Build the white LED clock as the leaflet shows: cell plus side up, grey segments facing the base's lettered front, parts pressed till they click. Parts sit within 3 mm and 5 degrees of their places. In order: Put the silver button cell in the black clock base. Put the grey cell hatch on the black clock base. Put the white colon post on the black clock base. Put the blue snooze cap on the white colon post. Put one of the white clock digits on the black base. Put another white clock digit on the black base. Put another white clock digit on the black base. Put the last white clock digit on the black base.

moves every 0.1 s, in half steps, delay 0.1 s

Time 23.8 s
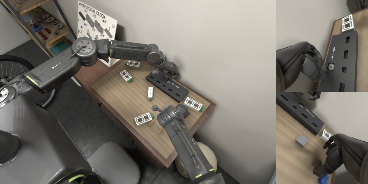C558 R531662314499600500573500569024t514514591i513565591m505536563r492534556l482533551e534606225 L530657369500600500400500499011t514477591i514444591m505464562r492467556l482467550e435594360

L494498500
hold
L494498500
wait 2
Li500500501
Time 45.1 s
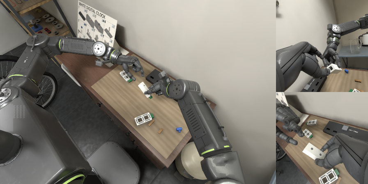C558 R498630332416554501532548582011t513523604i513554605m505538553r492535547l482535543e535591237 L488617343544569443416554500020t512483604i513438605m505464562r492466556l482467550e376598380

L497526482495492482500
R498500498 L499530482495490482500
L507530478495494486500
L512526477497496492500
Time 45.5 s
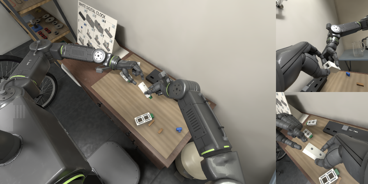C558 R498630332416554501532548582011t513523604i513554605m505538553r492535547l482535543e535591237 L488621340553563443421561494020t512483604i513438605m505464562r492466556l482467550e375604379

L511516481
hold
hold
hold
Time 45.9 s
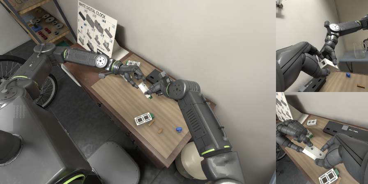C558 R498630332416554501532548582011t513523604i513554605m505538553r492535547l482535543e535592237 L490624338555561443423563493020t512483604i513438605m505464562r492466556l482467550e376609379

L500498498
Lt500497500i499502500
Lt500495500i499504500
R500500500 L500500500i500504500
R502500500 L500500500t500496500i500504500
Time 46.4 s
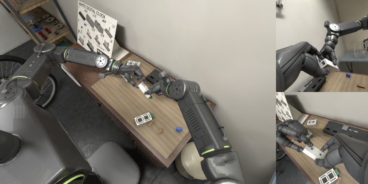C558 R498630332416554501532548582011t513523604i513554605m505538553r492535547l482535543e535592237 L490624338555561443423563493015t513480604i512440605m505464562r492466556l482467550e377609379

Rt501514496i502486496r499501500 L502500500t500497500i500504500
R502500500 L502500500t500497500i500504500
L502500500t500497500i500504500
R500498500 Lt500496500i500505500
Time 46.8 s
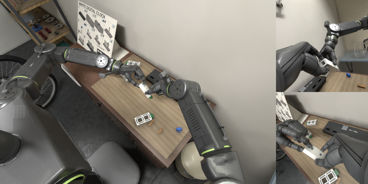C558 R498630332416554501531548582011t513523604i513554605m505538553r491536547l482535543e535592237 L491624338555561443423563493010t513476604i513445605m505464562r492466556l482467550e377609379

Lt500501500i500503500
Lt500496499i501505499m500500499
Lt501490497i502510497m500500498r500500498l500500498
Lt501484495i502513495m500500497l501500498
